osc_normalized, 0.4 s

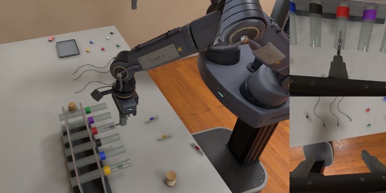R 431 -360 326, 0 0 -100, 0 -100 0, 110. L 589 104 97, 8 1 -100, 9 -100 0, 0. Camera 686 644 696, -23 -71 -66, -95 30 1

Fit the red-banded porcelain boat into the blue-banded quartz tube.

[0.000, 0.000, 0.000, 0.000, 0.000, 0.000, -1.00, 0.097, 0.007, 0.002, 0.000, 0.000, 0.000, 1.00]
